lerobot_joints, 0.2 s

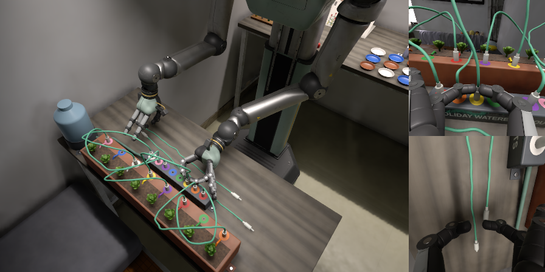R joints 6 0 0 97 3 -91 -5, 540 -243 41, 19 0 -98, 98 3 19, 17, tips 0 -18 129, 23 103 129, 0 17 130, -23 103 129. L joints 5 -2 -39 70 39 2 101, 641 51 70, 99 3 -15, 3 -100 0, 3, tips 0 12 129, 23 -101 130, 0 -8 131, -23 -103 129. Torso joints 810. Base. Camera 968 396 855, -50 -41 -76, -64 77 0
{"right_j1.pos": 5.8, "right_j2.pos": 0.0, "right_j3.pos": 0.4, "right_j4.pos": 96.9, "right_j5.pos": 3.3, "right_j6.pos": -91.5, "right_j7.pos": -5.3, "right_grip.pos": 14, "right_thumb_x.pos": 0.0, "right_thumb_y.pos": -18.4, "right_thumb_z.pos": 128.7, "right_index_x.pos": 23.0, "right_index_y.pos": 102.7, "right_index_z.pos": 129.1, "right_middle_x.pos": 0.0, "right_middle_y.pos": 16.6, "right_middle_z.pos": 130.2, "right_ring_x.pos": -23.0, "right_ring_y.pos": 102.6, "right_ring_z.pos": 129.1, "left_j1.pos": 5.1, "left_j2.pos": -1.8, "left_j3.pos": -38.8, "left_j4.pos": 69.9, "left_j5.pos": 39.5, "left_j6.pos": 2.0, "left_j7.pos": 101.0, "left_grip.pos": 2, "left_thumb_x.pos": 0.0, "left_thumb_y.pos": 12.1, "left_thumb_z.pos": 129.3, "left_index_x.pos": 23.0, "left_index_y.pos": -101.1, "left_index_z.pos": 130.5, "left_middle_x.pos": 0.0, "left_middle_y.pos": -8.2, "left_middle_z.pos": 130.7, "left_ring_x.pos": -23.0, "left_ring_y.pos": -102.9, "left_ring_z.pos": 128.6, "t1.pos": 809.6, "forward.pos": 0.0, "left.pos": 0.0, "turn_left.pos": 0.0}

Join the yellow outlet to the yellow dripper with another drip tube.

{"right_j1.pos": 5.8, "right_j2.pos": 0.0, "right_j3.pos": 0.4, "right_j4.pos": 96.9, "right_j5.pos": 3.3, "right_j6.pos": -91.5, "right_j7.pos": -5.4, "right_grip.pos": 14, "right_thumb_x.pos": 0.0, "right_thumb_y.pos": -18.7, "right_thumb_z.pos": 128.7, "right_index_x.pos": 23.0, "right_index_y.pos": 102.7, "right_index_z.pos": 129.2, "right_middle_x.pos": 0.0, "right_middle_y.pos": 16.9, "right_middle_z.pos": 130.3, "right_ring_x.pos": -23.0, "right_ring_y.pos": 102.1, "right_ring_z.pos": 129.5, "left_j1.pos": 5.0, "left_j2.pos": -1.8, "left_j3.pos": -38.9, "left_j4.pos": 70.2, "left_j5.pos": 39.5, "left_j6.pos": 1.4, "left_j7.pos": 100.6, "left_grip.pos": 16, "left_thumb_x.pos": 0.0, "left_thumb_y.pos": 20.1, "left_thumb_z.pos": 128.3, "left_index_x.pos": 23.0, "left_index_y.pos": -104.7, "left_index_z.pos": 126.8, "left_middle_x.pos": 0.0, "left_middle_y.pos": -18.4, "left_middle_z.pos": 129.6, "left_ring_x.pos": -23.0, "left_ring_y.pos": -102.4, "left_ring_z.pos": 129.1, "t1.pos": 809.4, "forward.pos": 0.0, "left.pos": 0.2, "turn_left.pos": 0.0}
